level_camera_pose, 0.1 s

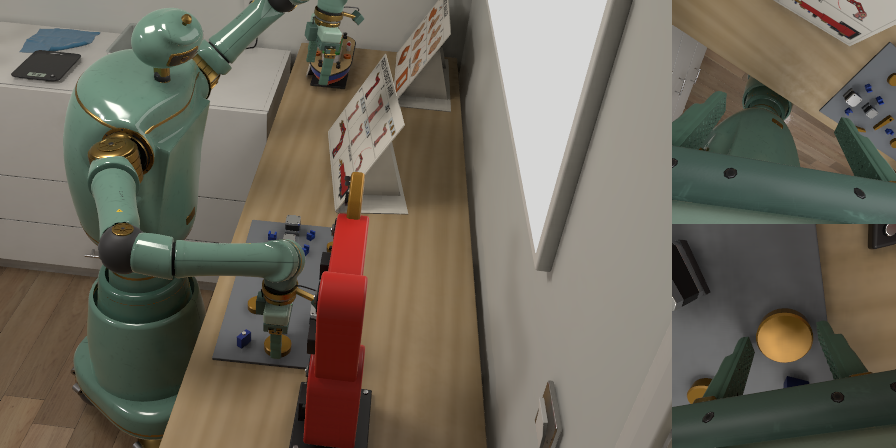R -47 1097 1096, 0 100 0, -9 0 -100, 64. L 4 786 1729, -14 99 1, 28 5 -96, 110. Base. Camera 1128, 4 59 81, 100 -6 0
R488774524500600500491500400064 L501697682486599501528505404110 B500500500

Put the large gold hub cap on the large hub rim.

R488776524500600500491500400064 L501696682
